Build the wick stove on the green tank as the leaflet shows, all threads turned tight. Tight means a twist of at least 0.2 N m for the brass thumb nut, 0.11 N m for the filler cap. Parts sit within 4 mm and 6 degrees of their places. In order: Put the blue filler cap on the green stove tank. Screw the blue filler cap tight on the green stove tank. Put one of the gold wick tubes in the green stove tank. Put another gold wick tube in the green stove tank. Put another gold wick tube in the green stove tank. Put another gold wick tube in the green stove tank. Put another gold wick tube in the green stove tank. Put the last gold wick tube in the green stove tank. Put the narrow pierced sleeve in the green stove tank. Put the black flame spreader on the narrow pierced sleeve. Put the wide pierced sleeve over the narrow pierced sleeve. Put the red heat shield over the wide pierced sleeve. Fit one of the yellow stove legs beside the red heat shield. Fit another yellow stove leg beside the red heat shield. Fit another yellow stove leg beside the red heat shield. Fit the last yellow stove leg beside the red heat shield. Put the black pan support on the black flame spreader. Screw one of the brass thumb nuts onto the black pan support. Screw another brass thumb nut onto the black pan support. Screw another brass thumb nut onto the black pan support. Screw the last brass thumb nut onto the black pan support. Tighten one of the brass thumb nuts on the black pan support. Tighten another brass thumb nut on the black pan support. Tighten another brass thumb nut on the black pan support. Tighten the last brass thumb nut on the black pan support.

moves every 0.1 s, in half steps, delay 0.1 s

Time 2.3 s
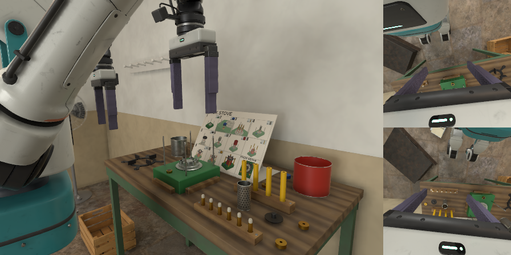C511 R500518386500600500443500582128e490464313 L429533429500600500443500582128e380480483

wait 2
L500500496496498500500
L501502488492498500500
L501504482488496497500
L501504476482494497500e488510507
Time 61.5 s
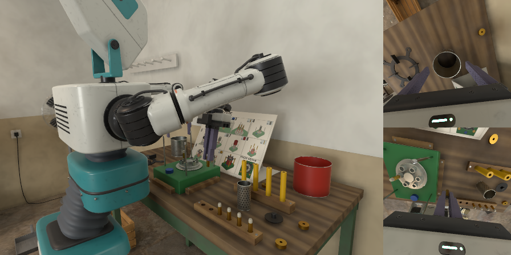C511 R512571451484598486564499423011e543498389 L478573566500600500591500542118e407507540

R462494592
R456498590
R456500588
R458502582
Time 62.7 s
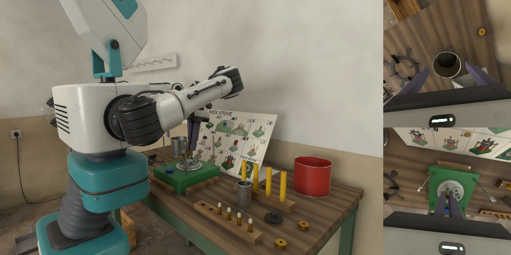C511 R496572487484598487564500423011e526501423 L478573566500600500591500542118e407507540

R500506500
R500514498
R500518498
R502518500e500502502
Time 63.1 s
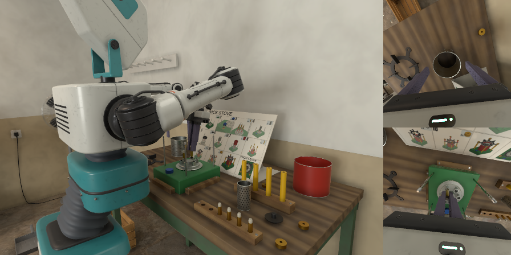C511 R496573487484598487564500423011e527502423 L478573566500600500591500542118e407507540

R500518500
R500516500
R500516500
hold
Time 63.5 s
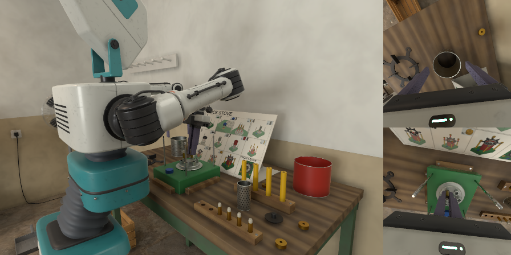C511 R496577487484598487564500423011e527503423 L478573566500600500591500542118e407507540

hold
hold
R500504500500500500513
hold
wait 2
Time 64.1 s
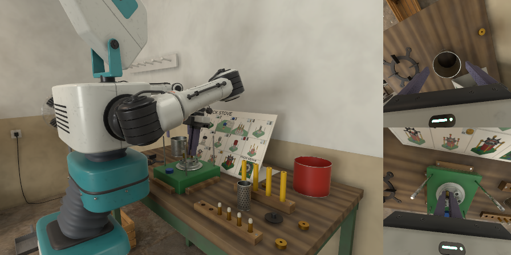C511 R496578487484598487564500423012e527503423 L478573566500600500591500542118e407507540

hold
hold
R502486500
R502464500
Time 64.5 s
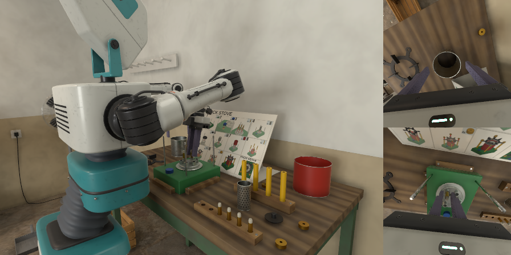C511 R496578487484598487564500423024e527504423 L478573566500600500591500542118e407507540

R504442492
R509426478
R522430455
R537456428
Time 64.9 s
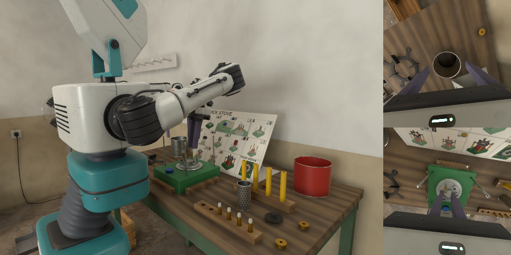C511 R498567485484598487564501423024e527498420 L478573566500600500591500542118e407507540

R546480410
R549494402
R547504400
R543512398
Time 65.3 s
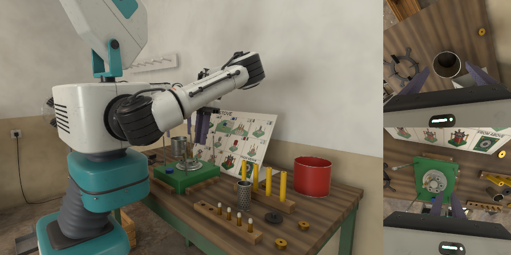C511 R507560466484598488564501423024e538494402 L478573566500600500591500542118e407507540

R533518395e529506401
R523524395e521508401
R517530395
R513534394
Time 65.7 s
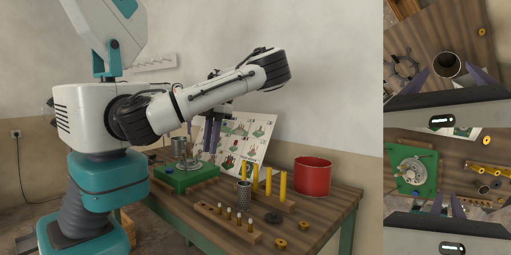C511 R514564443484598488564501423024e544495379 L478573566500600500591500542118e407507540

R511534394
R509536394
R509540398
R509546402
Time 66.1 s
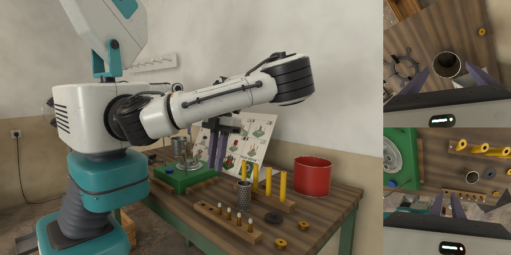C511 R516572420484598488564501423024e545502355 L478573566500600500591500542118e407507540

R506558416
R505576440
R504578466
R501562486e498512494
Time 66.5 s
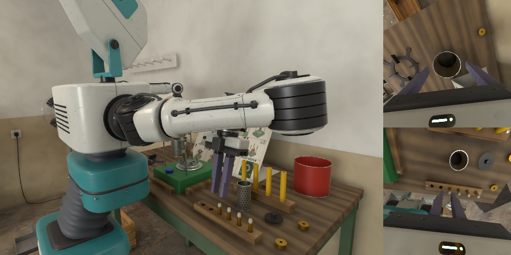C511 R517585402484598488564501423024e540512337 L478573566500600500591500542118e407507540

R500536498
R502514500
hold
hold
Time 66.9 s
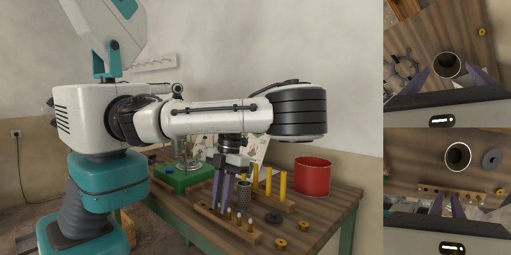C511 R517594400484598487564500424024e539514336 L478573566500600500591500542118e407508540

hold
R500498502500500500476
hold
R500500500
hold
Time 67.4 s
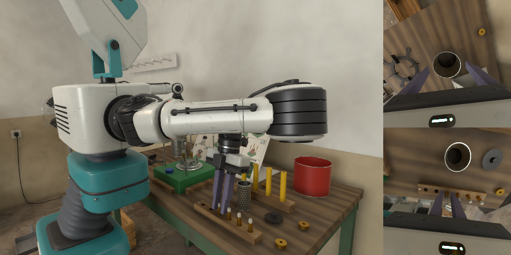C511 R517594400484598487564500423024e540514336 L478573566500600500591500542118e407508540

hold
hold
hold
hold
R500488500
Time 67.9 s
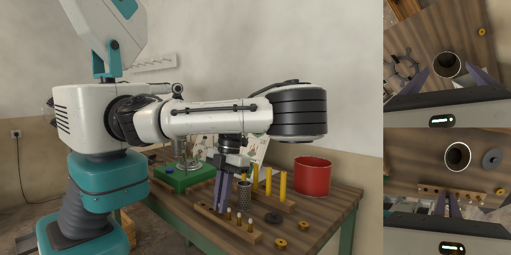C511 R517594400484598487564501423011e539514336 L478573566500600500591500542118e407508540

R500468500
R499452514
R496442540
R495446568
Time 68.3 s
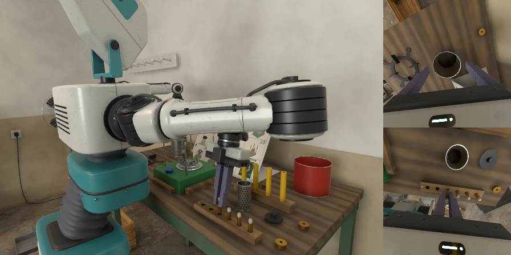C511 R517588401484598487564501423011e539513336 L478573566500600500591500542118e407508540

R492460590
R491472600
R491474602
R491474602e505470602
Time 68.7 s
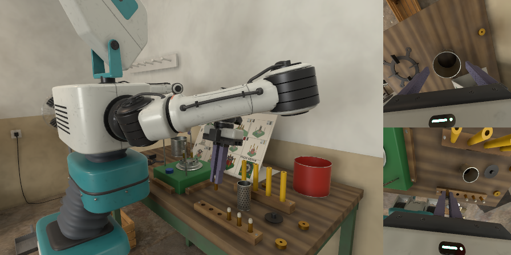C511 R516578419484598486564500424011e545505356 L478573566500600500591500542118e407508540

R489474602e497472600
R485474599e489478598
R475478599
R464482594
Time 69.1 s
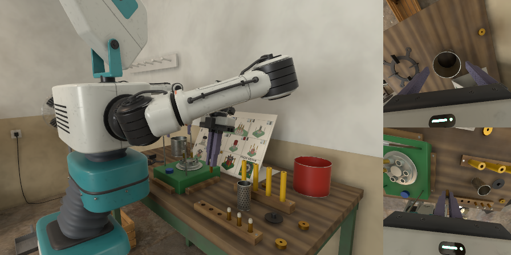C511 R514572442484598486564500424011e545499379 L478573566500600500591500542118e407507540

R448488588
R436494579
R427498573
R423500568
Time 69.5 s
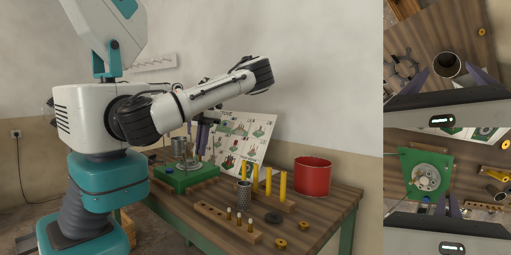C511 R503569462484598486564500424011e539497401 L478573566500600500591500542118e407508540

R425500565
R440506551
R463516530
R483518513
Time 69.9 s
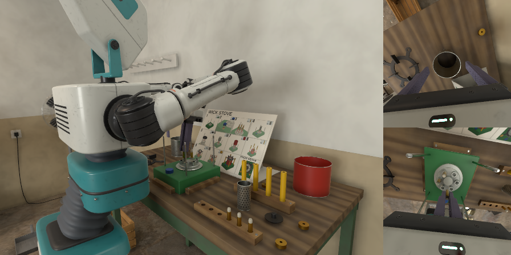C511 R487570475484598486564500424011e530498417 L478573566500600500591500542118e407508540

R496510504
hold
hold
R502504500
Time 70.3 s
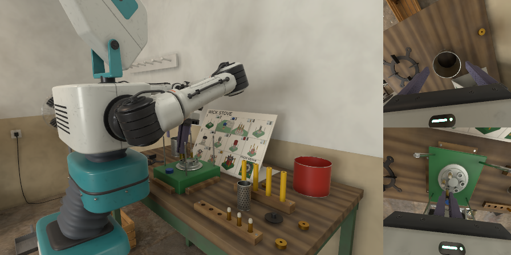C511 R485572477484598487564500423011e529499419 L478573566500600500591500542118e407508540

R504506502
R502512502
R500516502
R500518500
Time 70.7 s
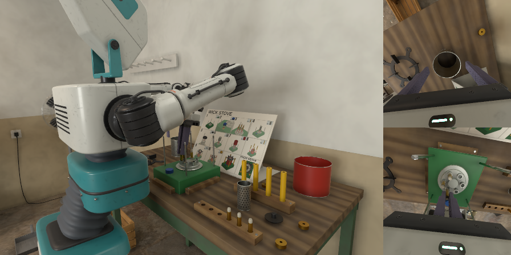C511 R486574478484598487564500423011e529500419 L478573566500600500591500542118e407508540

R500518500
R500518500
R500514500
R500508500
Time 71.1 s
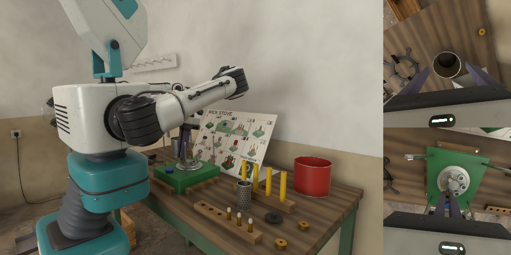C511 R486578478484598487564500423011e529502420 L478573566500600500591500542118e407508540

hold
hold
R500506500500500500513
hold
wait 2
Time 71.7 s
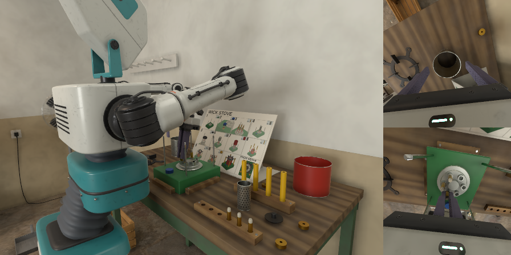C511 R486578478484598487564500423022e529502420 L478573566500600500591500542118e407508540

hold
hold
R500488500
R502468500
R506444496
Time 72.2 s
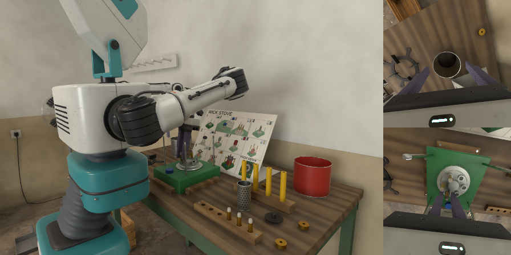C511 R485578478484598487564500424024e529502420 L478573566500600500591500542118e407508540

R515426487
R533432472e514460463
R554454452
R571476437
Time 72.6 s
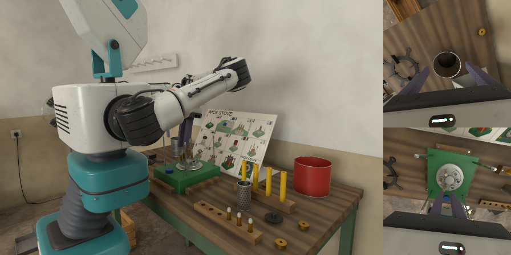C511 R489564474484598487564501423024e531494414 L478573566500600500591500542118e407507540

R577492432
R575502427
R568508421
R558512415
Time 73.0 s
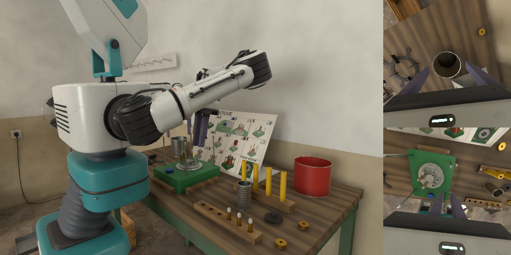C511 R505561460484598488564501423024e540494397 L478573566500600500591500542118e407507540

R544518408
R533524403
R525526401
R519528401e501516402
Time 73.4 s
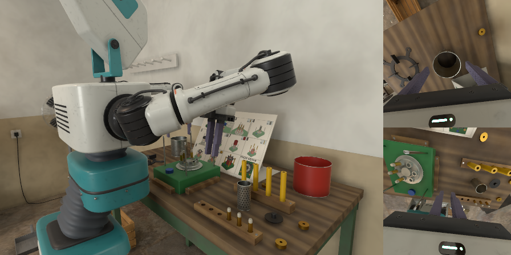C511 R515565439484598488564501423024e545498375 L478573566500600500591500542118e407507540

R517528401e493518402
R517528401e487528399
R519528401e481538399
R519534403
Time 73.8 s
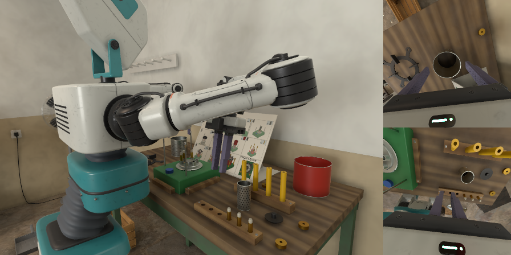C511 R519571417484598488564501423024e544503352 L478573566500600500591500542118e407508540

R516542407
R514556423
R509572446
R505572470
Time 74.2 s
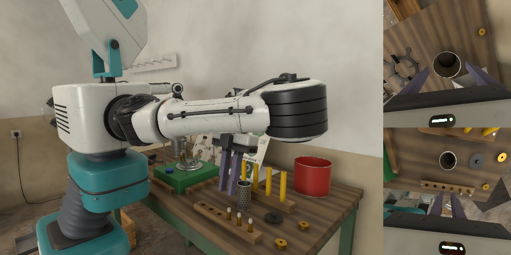C511 R522581397484598488564501423024e536514331 L478573566500600500591500542118e407507540

R503558488
R502536498
hold
hold
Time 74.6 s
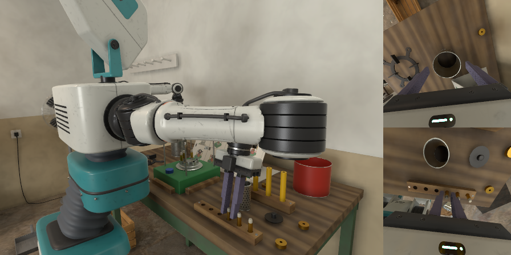C511 R523594393484598487564501424024e535518328 L478573566500600500591500542118e407507540

hold
R500500500
R500500500500500500476
hold
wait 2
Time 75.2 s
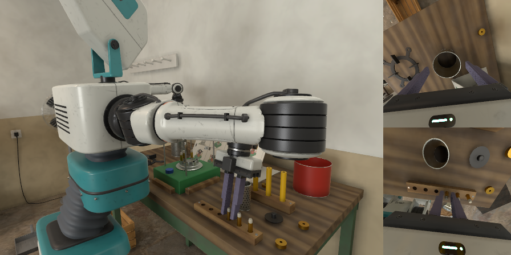C511 R523594393484598487564500424024e535518328 L478573566500600500591500542118e407507540

hold
hold
R500496500
R500478500
R498458504
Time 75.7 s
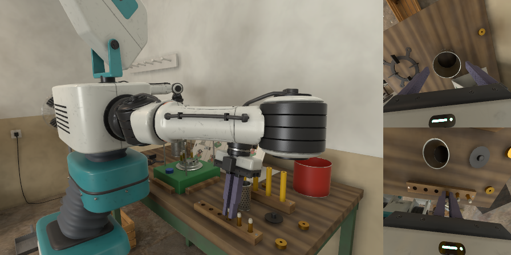C511 R523594393484598487564500424011e535518328 L478573566500600500591500542118e407507540

R493448528
R485450553498500500500e533466558
R480464579e542454586
R476476595
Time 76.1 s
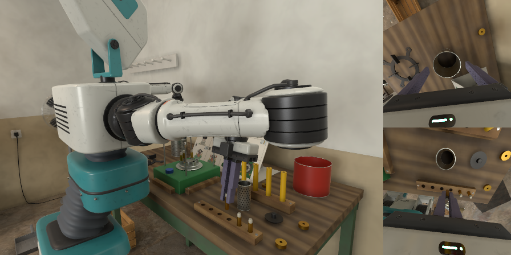C511 R522583399484598487564500423011e538513334 L478573566500600500591500542118e407507540

R473482601
R473484603
R473484601
R473484601
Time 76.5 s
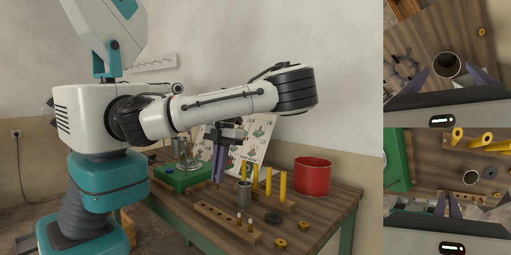C511 R516579421484598485564499423011e546505358 L478573566500600500591500542118e407508540

R473484603
R473484603e489482600
R475484601e482482595
R475484601
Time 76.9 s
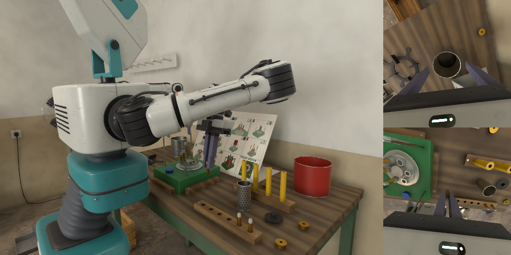C511 R511575444484598486564499423011e546502383 L478573566500600500591500542118e407507540

R475484601
R475484601
R475484597
R478488587
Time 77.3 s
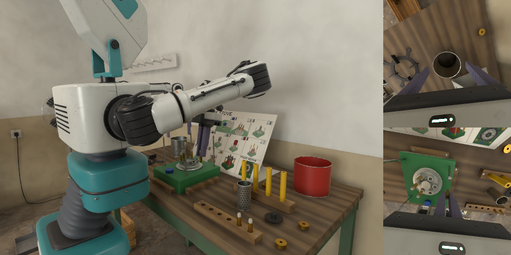C511 R505571466484598485564499423011e539500404 L478573566500600500591500542118e407507540

R485502561
R492516534
R499514512
hold
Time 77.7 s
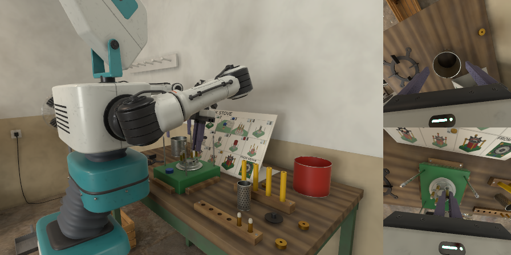C511 R501572480484598486564499423011e532502417 L478573566500600500591500542118e407507540

R502500500
hold
hold
R500502498
R500506498
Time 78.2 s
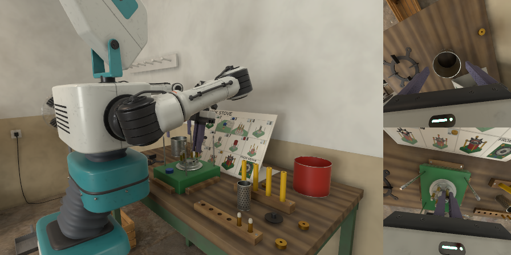C511 R502572481484598486564500423011e532502417 L478573566500600500591500542118e407507540

R502512500
R500518500
R500518500
R500516500
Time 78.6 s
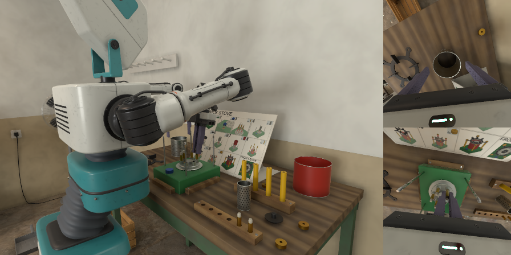C511 R502575480484598486564500423011e532503417 L478573566500600500591500542118e407507540

R500516500
R500514500
R500508500
hold
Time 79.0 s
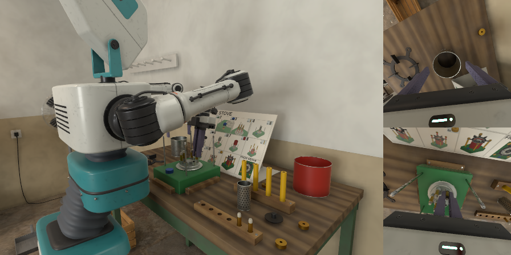C511 R502578480484598486564500423011e532505417 L478573566500600500591500542118e407507540

hold
R500504500500500500513
hold
hold
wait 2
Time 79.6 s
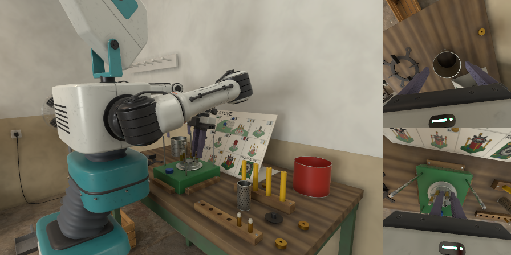C511 R502578480484598486564500423024e532505418 L478573566500600500591500542118e407507540

hold
R500486500
R500466500
R504444492
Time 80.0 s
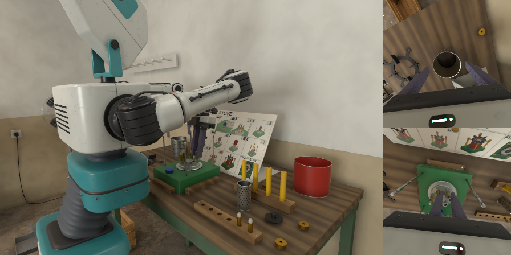C511 R502576480484598486564500423024e532504417 L478573566500600500591500542118e407507540

R507428478
R512436455
R523462427
R528488407
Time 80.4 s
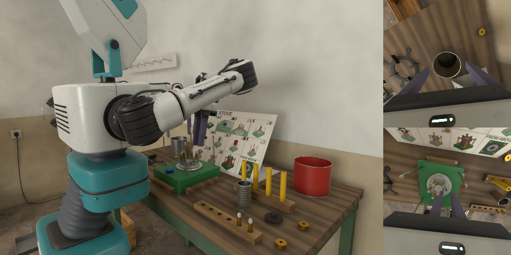C511 R504563473484598487564500423024e534498412 L478573566500600500591500542118e407507540

R531504399e541494404
R531510397
R531512395
R533512395
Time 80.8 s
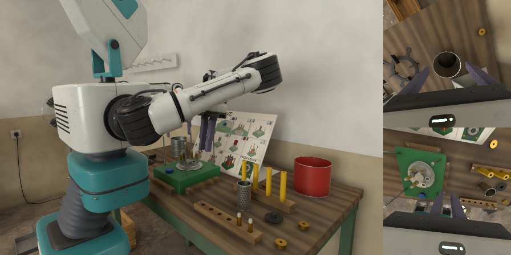C511 R510564451484598487564500423024e543496391 L478573566500600500591500542118e407507540

R533512395
R531512395
R531512395
R531512395e489522389
